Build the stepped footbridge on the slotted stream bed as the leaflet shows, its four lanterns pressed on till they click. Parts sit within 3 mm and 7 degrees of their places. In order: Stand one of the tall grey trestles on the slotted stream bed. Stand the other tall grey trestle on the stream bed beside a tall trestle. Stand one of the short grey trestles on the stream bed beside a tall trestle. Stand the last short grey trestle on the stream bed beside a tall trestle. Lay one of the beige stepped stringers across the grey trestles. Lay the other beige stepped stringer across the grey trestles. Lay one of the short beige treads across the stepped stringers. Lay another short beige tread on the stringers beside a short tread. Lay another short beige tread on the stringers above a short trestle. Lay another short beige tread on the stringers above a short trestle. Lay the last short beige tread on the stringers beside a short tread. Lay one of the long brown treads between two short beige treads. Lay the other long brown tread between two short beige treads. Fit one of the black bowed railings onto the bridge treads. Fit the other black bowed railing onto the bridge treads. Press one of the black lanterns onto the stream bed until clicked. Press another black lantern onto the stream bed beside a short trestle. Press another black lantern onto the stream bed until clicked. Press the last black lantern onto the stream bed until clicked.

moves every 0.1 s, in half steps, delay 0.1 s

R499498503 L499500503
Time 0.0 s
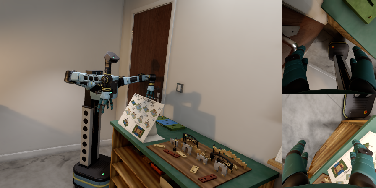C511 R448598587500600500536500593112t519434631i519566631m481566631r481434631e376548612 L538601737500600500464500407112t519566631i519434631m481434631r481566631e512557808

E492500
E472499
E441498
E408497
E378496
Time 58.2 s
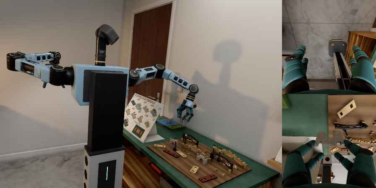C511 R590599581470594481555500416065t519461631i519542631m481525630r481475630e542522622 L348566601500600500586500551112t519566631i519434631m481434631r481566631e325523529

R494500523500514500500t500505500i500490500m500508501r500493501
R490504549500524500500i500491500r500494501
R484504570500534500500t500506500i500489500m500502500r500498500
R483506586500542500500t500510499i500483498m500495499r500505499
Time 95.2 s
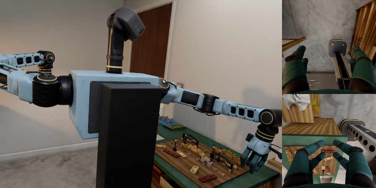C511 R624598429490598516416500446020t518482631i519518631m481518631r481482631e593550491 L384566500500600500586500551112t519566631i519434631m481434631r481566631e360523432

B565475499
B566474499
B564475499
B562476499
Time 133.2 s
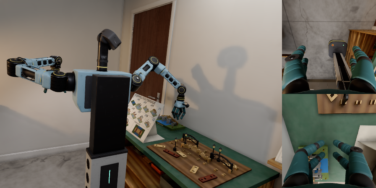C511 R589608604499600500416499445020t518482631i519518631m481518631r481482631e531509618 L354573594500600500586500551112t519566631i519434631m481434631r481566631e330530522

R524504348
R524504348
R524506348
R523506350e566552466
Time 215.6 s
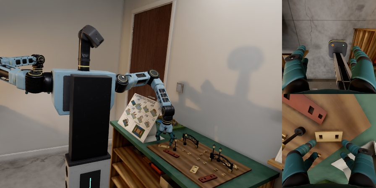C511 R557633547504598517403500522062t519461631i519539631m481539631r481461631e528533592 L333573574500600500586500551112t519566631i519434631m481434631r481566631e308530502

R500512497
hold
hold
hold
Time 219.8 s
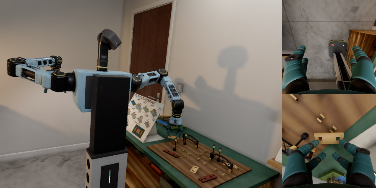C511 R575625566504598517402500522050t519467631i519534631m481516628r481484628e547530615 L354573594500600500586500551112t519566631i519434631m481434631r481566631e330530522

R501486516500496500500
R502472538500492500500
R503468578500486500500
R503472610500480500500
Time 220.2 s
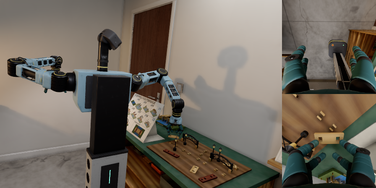C511 R576623569504598517402500520050t519467631i519534631m481516628r481484628e543527618 L354573594500600500586500551112t519566631i519434631m481434631r481566631e330530522

R501478633500476500500
R500480642500474500500
R496480644502472501500
R493480645502472501500
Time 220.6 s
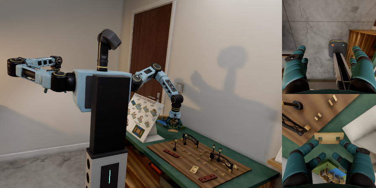C511 R576619591501599517400500507050t519467631i519534631m481516628r481484628e529519625 L354573594500600500586500551112t519566631i519434631m481434631r481566631e330530522

R491480645502472501500
R488480646503474500500
R485480646503472500500
R482480644503472500500
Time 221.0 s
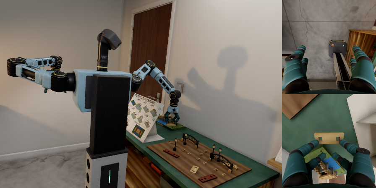C511 R575616615498599517400500492050t519467631i519534631m481516628r481484628e518516629 L354573594500600500586500551112t519566631i519434631m481434631r481566631e330530522

R479480644502472501500
R477480643502474501500
R476480645502474501500
R475480644503474500500
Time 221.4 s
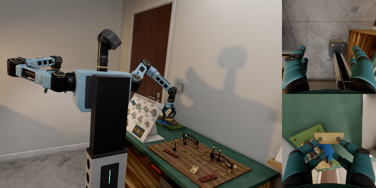C511 R571613641495599516403499475050t519467631i519534631m481516628r481484628e510516631 L354573594500600500586500551112t519566631i519434631m481434631r481566631e330530522

R475480644503472500500
R473480642503472500500
R473482642501472498500
R473486642503474500500
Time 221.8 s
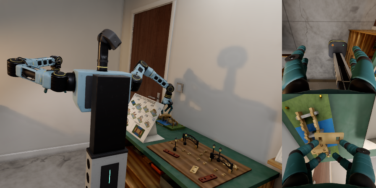C511 R567610662493599516408500461050t519467631i519534631m481516628r481484628e507521633 L354573594500600500586500551112t519566631i519434631m481434631r481566631e330530522

R475496636503476500500
R478510624502476501500
R484530596502482501500
R489544564503488500500
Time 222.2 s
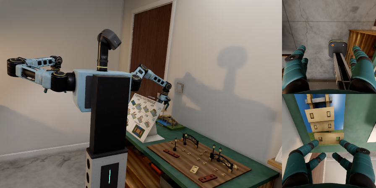C511 R562611686491599514415499448050t519467631i519534631m481516628r481484628e510530635 L354573594500600500586500551112t519566631i519434631m481434631r481566631e330530522

R496548534503494500500
R499540512
R499530502
R500520497
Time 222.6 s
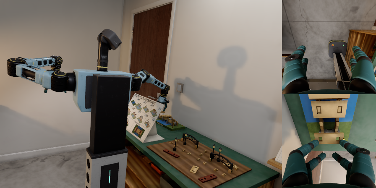C511 R562618691490599514416500445050t519467631i519534631m481516628r481484628e513537635 L354573594500600500586500551112t519566631i519434631m481434631r481566631e330530522

R500512497
hold
hold
hold
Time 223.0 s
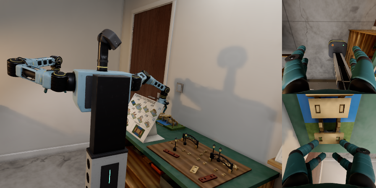C511 R562620691490598514416500445050t519467631i519534631m481516628r481484628e514538635 L354573594500600500586500551112t519566631i519434631m481434631r481566631e330530522

R501498496
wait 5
R498496496
hold
hold
hold
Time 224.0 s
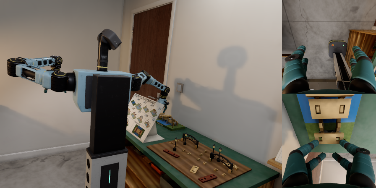C511 R562620691491598515416500445050t519467631i519534631m481516628r481484628e514538635 L354573594500600500586500551112t519566631i519434631m481434631r481566631e330530522

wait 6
R498502496
R498506496
R496510495
R498512496
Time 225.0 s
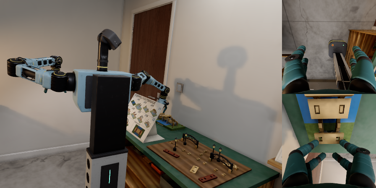C511 R562621691490598515416500445050t519467631i519534631m481516628r481484628e514538635 L354573594500600500586500551112t519566631i519434631m481434631r481566631e330530522

R498514496
R500514497
R500512497
R500508497
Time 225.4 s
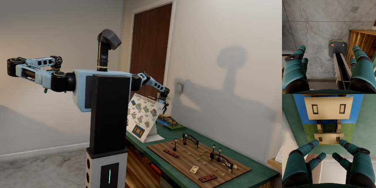C511 R562624691491598514416500445050t519467631i519534631m481516628r481484628e514540635 L354573594500600500586500551112t519566631i519434631m481434631r481566631e330530522

R500506497
hold
hold
hold
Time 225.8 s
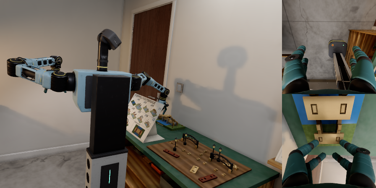C511 R562624691490598514416500445050t519467631i519534631m481516628r481484628e514540635 L354573594500600500586500551112t519566631i519434631m481434631r481566631e330530522

hold
Rt500510498i500484496m500502500r500498500
R498500499500498500500t500503499i500492498m500510502r500490502
Rt500496500i500502500m500519503r500480503
Rt500494500i500505500m500521503r500479503
R500500497500500500500t500493500i500507500
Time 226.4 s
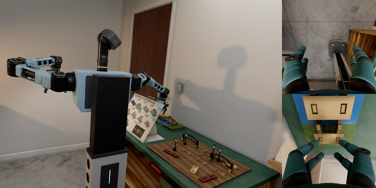C511 R561624691490599514417500445051t519466631i519534631m481528630r481472630e514541635 L354573594500600500586500551112t519566631i519434631m481434631r481566631e330530522

Rt499494500i500507500
Ri500506500m500503500
Rt500500501
R498490496
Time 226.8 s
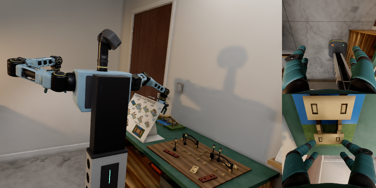C511 R562625691490599514417500445065t518459631i519541631m481539631r481461631e514541635 L354573594500600500586500551112t519566631i519434631m481434631r481566631e330530522

R498474496t500502500i500499500
R498460496t500503499i500494500m500495499r500505499
R500452497t500507499i500487500m500488499r500512499
R500456497t500499500i500499500m500501500r500499500
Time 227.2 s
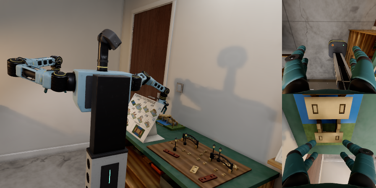C511 R561621691490599514417500445060t518462631i519539631m481537631r481463631e513538635 L354573594500600500586500551112t519566631i519434631m481434631r481566631e330530522

R500466497
R500478497
Rt500499500
hold
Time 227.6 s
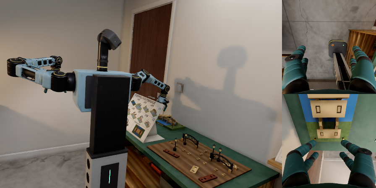C511 R561616691490599514417500445061t518461631i519538631m481538631r481462631e513535635 L354573594500600500586500551112t519566631i519434631m481434631r481566631e330530522

hold
hold
R507486483500506500500t500512500i500488500m500488500r500512500
R514474466500514500500
R525472440500526500500t500512500i500488500m500488500r500512500
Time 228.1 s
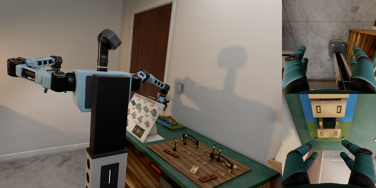C511 R562615690491599514416500446051t518467631i519534631m481534631r481466632e512533635 L354573594500600500586500551112t519566631i519434631m481434631r481566631e330530522

R536478418502538501500t500511500i500488500m500488500r500512500
R545486402500546500500t500503499i500496499m500495499r500505499
R548490394500548500500t500506498i500490497m500490497r500511497
R549492393500550500500t500501500i500498500m500498500r500503500
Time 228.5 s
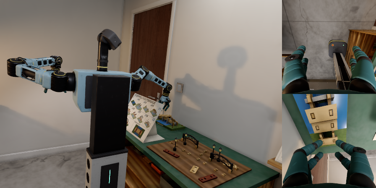C511 R568612677493598517407500465029t518477631i519523631m481523631r481477631e510526634 L354573594500600500586500551112t519566631i519434631m481434631r481566631e330530522

R549492393500550500500t500505500i500493499m500493499r500507499
R550492391499550502500t500502501i500499501m500500501r500500501
R550492391497550500500t500502499i500497499m500496499r500504499
R550492391497550500500t500499501i500502501m500502501r500499501
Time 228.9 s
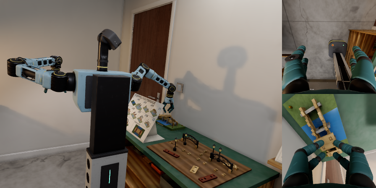C511 R576611660498598518400499492020t518481631i519518630m481518630r481483630e512522633 L354573594500600500586500551112t519566631i519434631m481434631r481566631e330530522

R549494393498550499500t500499501i500501501r500498501
R549494393500550500500m500502501
R549492393500548500500
R550492391500548500500r500499500
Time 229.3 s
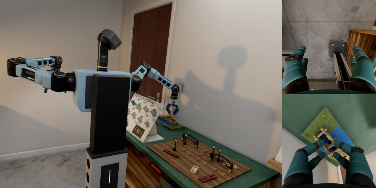C511 R584610643503598518402499520022t518480631i519519631m481519631r481482631e516521631 L354573594500600500586500551112t519566631i519434631m481434631r481566631e330530522

R550492391500550500500
R549492393498550499500
R549492393498550499500
R551492394498550499500
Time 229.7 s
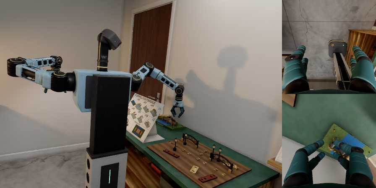C511 R593609626507598516411499546022t518480631i519519631m481519631r481481631e522521629 L354573594500600500586500551112t519566631i519434631m481434631r481566631e330530522

R550492391500550500500
R549492393500550500500
R549492393501550498500
R549494393500550497500
